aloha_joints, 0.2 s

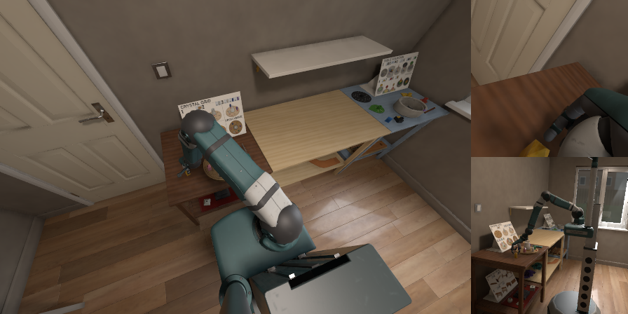R joints -28 60 103 -19 10, 558 284 812, -4 9 -99, 94 34 0, 20, tips 15 23 125, 15 71 125, 7 43 74. Torso joints 721. Base. Head -19 56. Camera 8 151 1661, 53 -18 -83, -32 -95 0
[-0.482, 1.041, 1.790, -0.338, 0.170, 0.21, 0.015, 0.023, 0.125, 0.015, 0.071, 0.125, 0.007, 0.043, 0.074, 0.721, 0.000, 0.000, 0.000, -0.328, 0.977]

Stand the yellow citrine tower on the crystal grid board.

[-0.483, 1.072, 1.774, -0.356, 0.172, 0.21, 0.015, 0.023, 0.125, 0.015, 0.071, 0.125, 0.007, 0.043, 0.074, 0.721, 0.000, 0.000, 0.000, -0.329, 0.977]
